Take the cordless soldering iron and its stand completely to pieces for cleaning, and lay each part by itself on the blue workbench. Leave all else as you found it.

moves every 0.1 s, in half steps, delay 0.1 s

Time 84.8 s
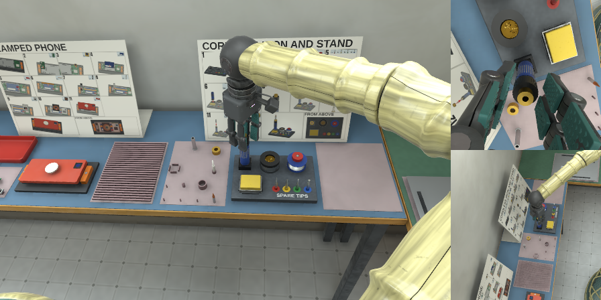C548 R501654399500600500421500439036e568569304

R500498500498604501500e473462495
R500498500500604500500e471460495
R500498500499602498500
R499500498499602498500e466456496
R500500500500604500500
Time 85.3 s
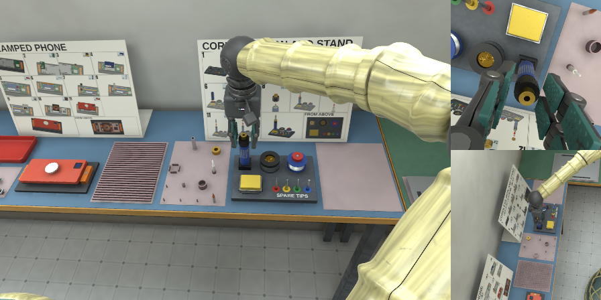C548 R501654399500600500405500530036e560557303

R500500500500604500500e461456495
R500498500500602500500
R500498500500602500500e452456494
R500498500500604500500
R500500500498604501500e445456498
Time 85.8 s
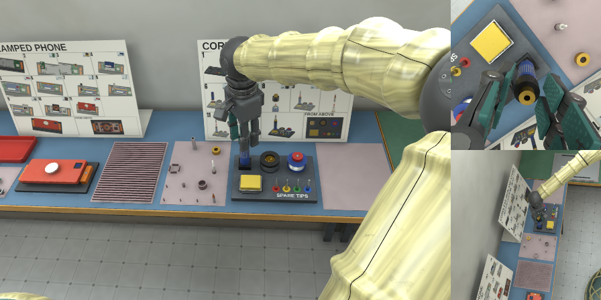C548 R501654399500600500470500595036e547545302

R498498501500600500500e445460498
R500500500500568500500
R502500499500528500500
hold
hold
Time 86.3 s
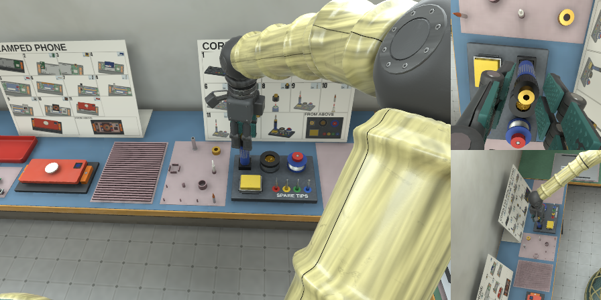C548 R501654399500600500530500595036e539539301

R497500500500498500464
hold
R500500500
hold
R500500500500498500500
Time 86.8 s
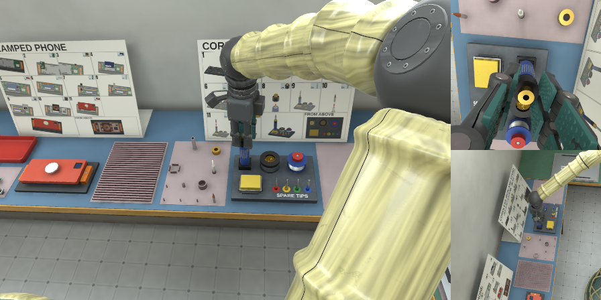C548 R501654399500600500529500596024e539539301

R500500500500466500500
R500500500500424500500e547532504
R500500500500402500500e562544505
R500500500500398500500
R499498498500396500500e554548504
